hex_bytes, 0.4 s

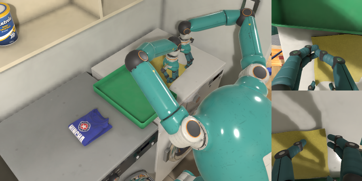R 258 960 1143, 5 100 3, 72 -2 -69, 57, tips 0 -37 146, 12 37 147, -12 37 147. L 170 957 998, -1 100 1, -74 -1 67, 0, tips 0 3 142, 12 -3 144, -12 -2 144. Base. Camera 1003, -1 72 69, 100 1 0

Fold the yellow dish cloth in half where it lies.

7D97ED7FB8018007E38A68008008008008008008008008007F483F7FF800800800FFA8008CA85780074184080074883D800800800
